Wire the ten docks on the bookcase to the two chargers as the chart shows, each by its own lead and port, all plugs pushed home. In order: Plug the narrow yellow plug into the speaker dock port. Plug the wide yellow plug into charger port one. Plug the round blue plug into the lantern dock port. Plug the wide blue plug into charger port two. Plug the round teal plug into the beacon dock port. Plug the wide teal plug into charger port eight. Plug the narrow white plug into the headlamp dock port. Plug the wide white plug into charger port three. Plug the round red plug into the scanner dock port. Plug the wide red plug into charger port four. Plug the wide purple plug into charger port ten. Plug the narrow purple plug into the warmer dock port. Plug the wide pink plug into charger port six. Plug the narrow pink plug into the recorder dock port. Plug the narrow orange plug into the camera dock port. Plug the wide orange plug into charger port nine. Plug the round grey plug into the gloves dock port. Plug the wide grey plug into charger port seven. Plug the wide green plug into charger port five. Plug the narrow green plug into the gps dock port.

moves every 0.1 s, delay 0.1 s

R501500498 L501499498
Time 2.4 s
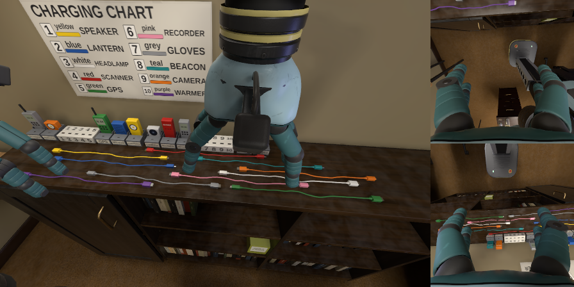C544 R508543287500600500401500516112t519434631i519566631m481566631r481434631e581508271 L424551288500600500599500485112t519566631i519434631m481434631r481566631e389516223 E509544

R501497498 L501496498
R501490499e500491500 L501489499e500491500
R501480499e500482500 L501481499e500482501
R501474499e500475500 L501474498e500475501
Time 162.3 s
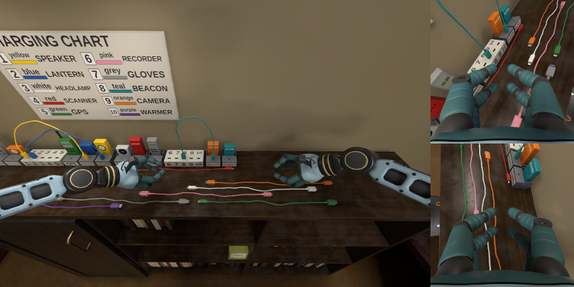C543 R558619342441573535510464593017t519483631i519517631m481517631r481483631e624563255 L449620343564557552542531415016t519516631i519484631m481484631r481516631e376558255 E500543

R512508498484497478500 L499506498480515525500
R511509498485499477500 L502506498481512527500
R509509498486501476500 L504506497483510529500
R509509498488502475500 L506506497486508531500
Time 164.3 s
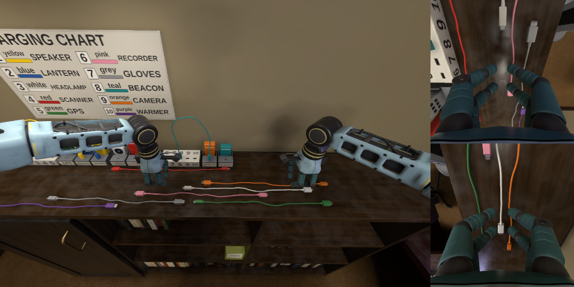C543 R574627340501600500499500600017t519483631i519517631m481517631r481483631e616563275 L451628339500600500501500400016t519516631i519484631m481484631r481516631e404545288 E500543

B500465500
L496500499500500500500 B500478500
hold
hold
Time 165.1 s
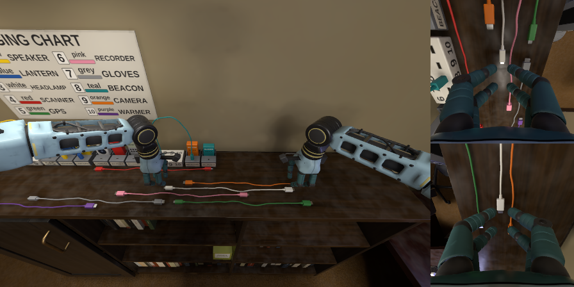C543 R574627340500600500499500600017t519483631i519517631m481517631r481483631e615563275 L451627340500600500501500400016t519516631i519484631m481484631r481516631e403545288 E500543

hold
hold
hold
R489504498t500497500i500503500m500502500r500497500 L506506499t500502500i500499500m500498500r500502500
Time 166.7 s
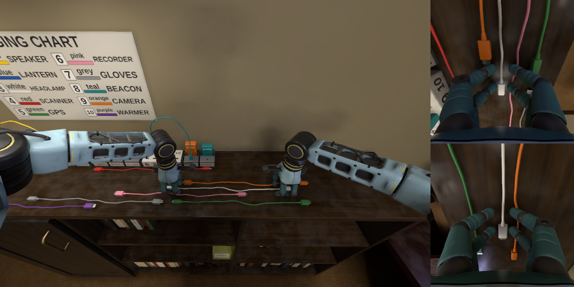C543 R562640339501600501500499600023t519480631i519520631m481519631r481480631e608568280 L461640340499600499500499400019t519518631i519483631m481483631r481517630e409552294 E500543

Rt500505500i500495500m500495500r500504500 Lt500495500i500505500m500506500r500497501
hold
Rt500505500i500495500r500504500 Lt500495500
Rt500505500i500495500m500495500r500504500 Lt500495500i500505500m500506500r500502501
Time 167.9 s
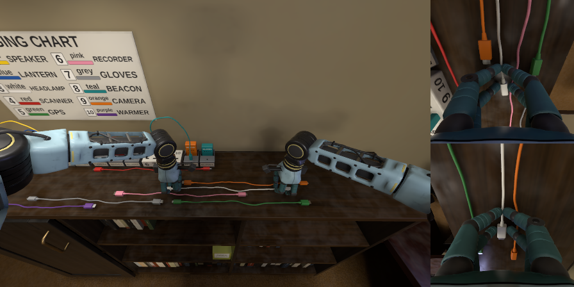C543 R562640339501600501500499600000t519493632i519509632m481515631r481483631e608568280 L461640340499600499500499400000t519505633i519492633m481489631r481517630e409552294 E500543

Ri500492499 Lt500485492i500521489m500518492r500485495
Rt500514493i500480490m500483493r500517494 Lt500475484i500535476m500532480r500470485
Rt500524485i500466477m500468482r500532483 Lt500469478i500543465m500539470r500461475
Rt500531477i500456463m500459470r500541471 L500503500i500542465
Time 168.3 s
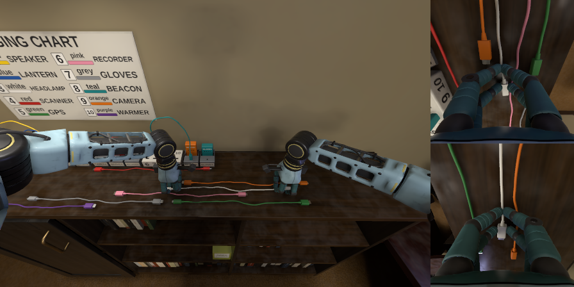C543 R562639340501600501500499600000t519494633i519508633m481514631r481485631e608568280 L461640340500600499500499400000t519503632i519493632m481493630r481517630e409552294 E500543

Ri500457464m500460471r500540472
Rt500530479
hold
Rr500539473
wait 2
R499492500 L501494500
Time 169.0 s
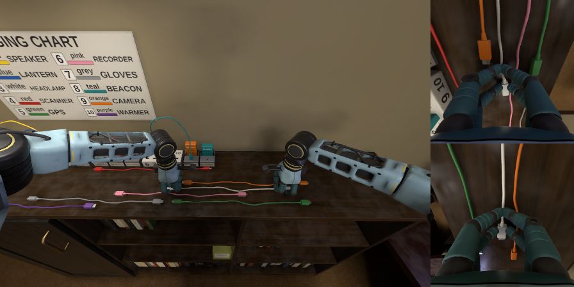C543 R562640340501600501500499600000t519497631i519506632m481513631r481486630e608568280 L461640340500600499500499400000t519503632i519493632m481494630r481517630e409552294 E500543

R497482500500500501500 L501484500501500498500e498491499
R495470500503500508500 L500473501501498490500
R494465499506499517500 L497467500502496482500
R492468498509498524500 L495470499502495474500
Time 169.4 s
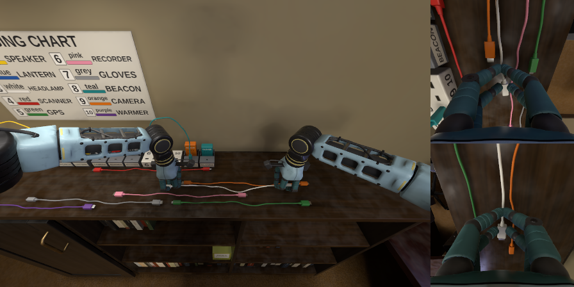C543 R561633339495600502500498600000t519497631i519506632m481513631r481486630e609566278 L461634339507600500502500400000t519503632i519493632m481494630r481516630e407550291 E500543

R491474499511498528500 L495477499502494470500
R490480500513499529500 L498484499504494468500
R490484502515501529500 L502488500506494468500
R489486502517503528500 L501489500508493469500
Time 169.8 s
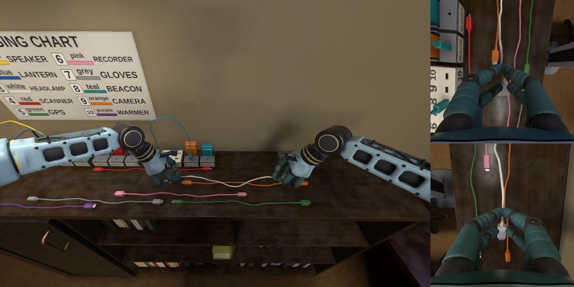C543 R557624340462591516501483599000t519497631i519506632m481513631r481486630e618565268 L462626340542591506509502400000t519503631i519493632m481494630r481516630e393553282 E500543

R489487502518506527500 L499488500510490470500
R487489501519509526500 L497488500513487472500
R486491501519513525500t500528480 L498489500515484474500
R486494501518516524500 L498491500516482477500
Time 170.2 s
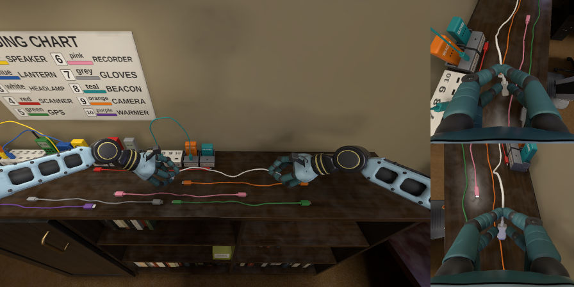C543 R551619341437568538517465592000t519497631i519506632m481513631r481486630e623565256 L462621341569568524524510404000t519502631i519493632m481494630r481516630e383559269 E500543

R485496502517519523500 L499493501516479480500
R485499503515521522500 L500495501515476482500
R484500502513522522500 L502497501515475484500
R483500502512522522500 L503498501514473486500e500526485
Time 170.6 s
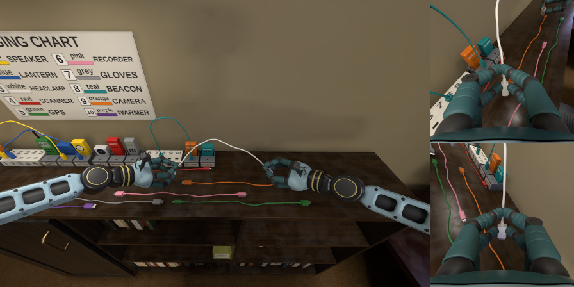C543 R546617344434539564549457576000t519497631i519506632m481513631r481486630e625567251 L463618343572543555552519417000t519502631i519493632m481494630r481516630e379564259 E500543

R483500501511523522500 L504499501513472487500
R484501501509524521500 L506500501512471487500
R484501501508525521500 L508500501511471486500
R484501502506526520500 L509499501511471486500
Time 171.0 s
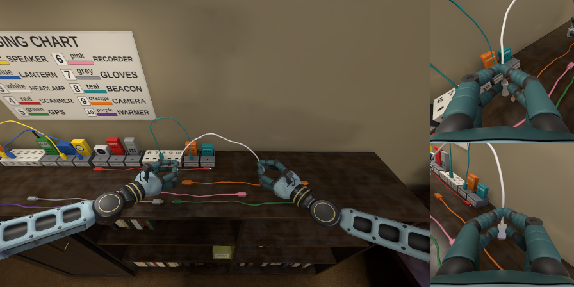C543 R540616345449514585578466553000t519497631i519506632m481513631r481486630e622574253 L464617345553522582580519443000t519502631i519493632m481494630r481516630e379573255 E500543

R484501501504527520500 L509499501510471487500
R485501501502527520500 L510499501508470487500e533542519
R485500501500527518500 L510500501507470488500
R487500501499524515500 L510500500505474490500
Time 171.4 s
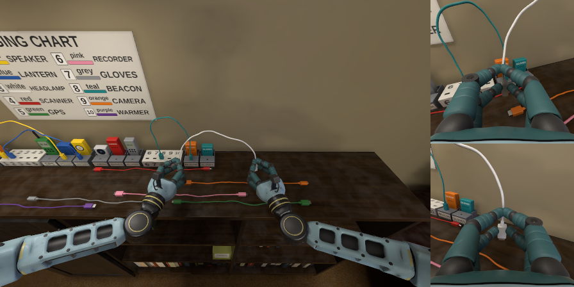C543 R535616346477500597596487523000t519497631i519506632m481513631r481486630e613588258 L467616346522505597597509477000t519502631i519493632m481494630r481516630e388587260 E500543

R490500500498519512500 L508500499503479492500
R494500499499512507500 L505500499502487495500
hold
hold
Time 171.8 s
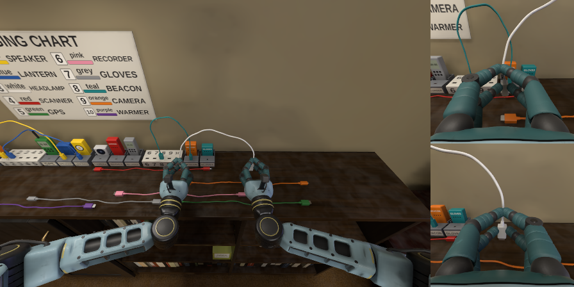C543 R533615347498500600600500502000t519497631i519506632m481513631r481486630e603599262 L468616346500500600600501500000t519502631i519493632m481494630r481516630e399598264 E500543

hold
hold
hold
B500501500
B500505500
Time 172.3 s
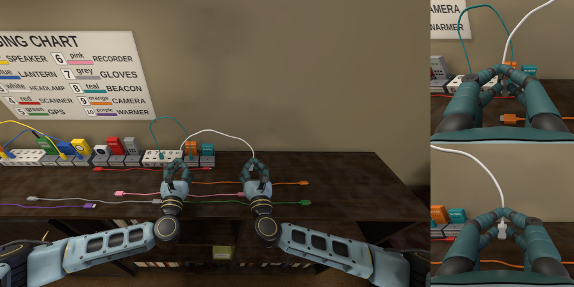C543 R532616347499500600600500501000t519497631i519506632m481513631r481486630e602600262 L468616347499499600600501501000t519502631i519493632m481494630r481516630e400599264 E500543

B500510500
B500515500
B500520500
B500525500
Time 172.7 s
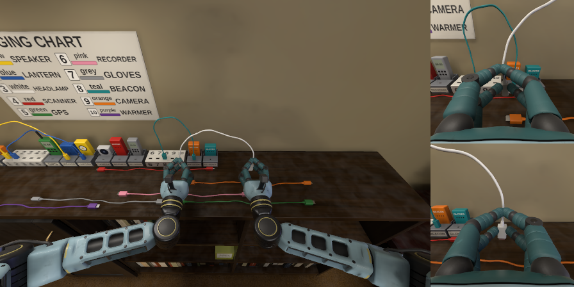C543 R532616347499500600600500501000t519497631i519506632m481513631r481486630e602600262 L468616347499499600600501501000t519502631i519493632m481494630r481516630e400599264 E500543

B500530500
B499535500
B499540500
B500544500
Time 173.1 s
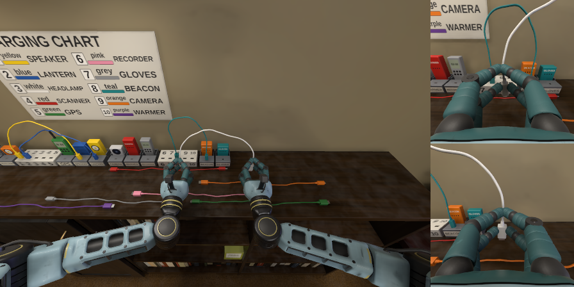C543 R532616347499500600600500501000t519497631i519506632m481513631r481486630e603600262 L468616346499499600600501501000t519502631i519493632m481494630r481516630e401599264 E500543

B500547500
B499551500
B499555500
B500558500
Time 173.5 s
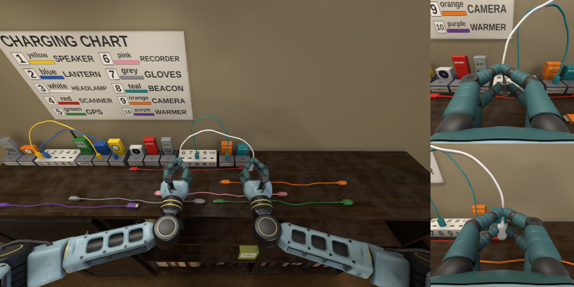C543 R532616347499500600600500501000t519497631i519506632m481513631r481486630e604600262 L468616346499499600600501501000t519502631i519493632m481494630r481516630e403599264 E500543

L498499498 B500560500
B499563500
B499565500
B499566500
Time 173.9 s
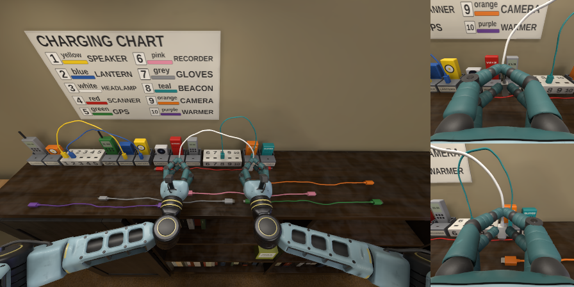C543 R532616347499500600600500501000t519497631i519506632m481513631r481486630e605600262 L468616346499499600600501501000t519502631i519493632m481494630r481516630e403599264 E500543

B499568501
B499569501
B500569500
B500569500
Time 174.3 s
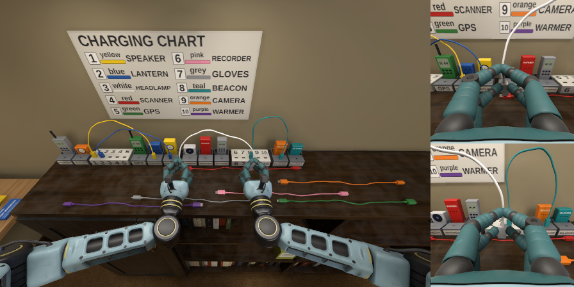C543 R532615347499500600600500501000t519497631i519506632m481513631r481486630e605600262 L468616346499499600600501501000t519502631i519493632m481494630r481516630e404599264 E500543

B499569500
B499569500
B500568500
B500566500
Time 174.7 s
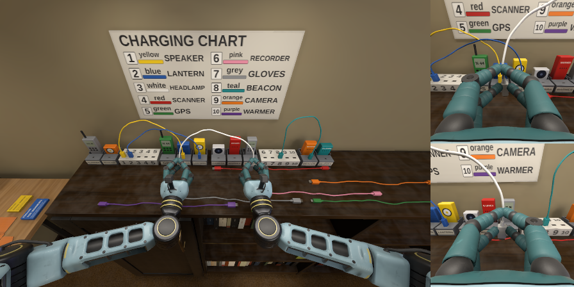C543 R532615347499500600600500501000t519497631i519506632m481513631r481486630e605600262 L468616346499499600600501501000t519502631i519493632m481494630r481516630e404599264 E500543

B499564500
B499562500
B499559500
B500556500
